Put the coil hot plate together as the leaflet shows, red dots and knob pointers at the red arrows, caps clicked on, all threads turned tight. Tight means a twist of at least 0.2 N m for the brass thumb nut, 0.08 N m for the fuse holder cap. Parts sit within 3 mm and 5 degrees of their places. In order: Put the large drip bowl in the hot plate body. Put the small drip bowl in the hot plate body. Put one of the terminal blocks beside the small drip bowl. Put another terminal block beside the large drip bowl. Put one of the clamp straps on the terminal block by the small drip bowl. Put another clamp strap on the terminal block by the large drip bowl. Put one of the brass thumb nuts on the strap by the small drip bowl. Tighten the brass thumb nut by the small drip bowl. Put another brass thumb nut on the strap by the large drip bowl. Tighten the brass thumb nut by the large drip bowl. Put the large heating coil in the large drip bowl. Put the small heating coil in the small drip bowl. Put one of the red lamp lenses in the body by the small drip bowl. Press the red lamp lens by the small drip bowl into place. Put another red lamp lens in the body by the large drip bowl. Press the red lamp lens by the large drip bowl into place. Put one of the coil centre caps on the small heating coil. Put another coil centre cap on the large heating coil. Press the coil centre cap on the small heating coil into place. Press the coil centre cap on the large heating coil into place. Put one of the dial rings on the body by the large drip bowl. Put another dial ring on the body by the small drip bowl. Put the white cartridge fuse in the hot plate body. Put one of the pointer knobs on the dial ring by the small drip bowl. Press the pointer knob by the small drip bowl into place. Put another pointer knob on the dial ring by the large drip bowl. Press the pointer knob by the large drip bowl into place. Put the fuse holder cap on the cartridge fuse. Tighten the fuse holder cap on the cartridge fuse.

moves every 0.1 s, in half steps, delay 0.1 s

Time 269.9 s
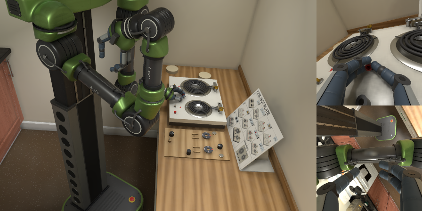C538 R467613450460588524575547453040t500471645i512528646m488528646e494657434 L559776634585531542530537412004t500512646i512496645m488487647e470714558

Lt500499500m500499500
Lt500501500i500498500m500498500
Lt500503500i500497500m500497500
Lt500504499i500495500m500497499
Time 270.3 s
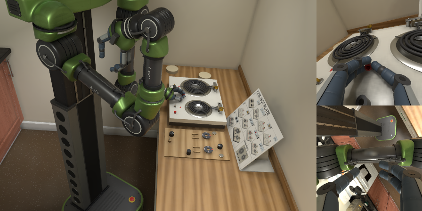C538 R467613450460588524575547453040t500471645i512528646m488528646e494657434 L559776634585531542530537412006t500513646i512495645m488485647e470714558

Lt500506500i500490501m500495500
Li500490502m500497500
Lt500503500m500499500
Li500495501
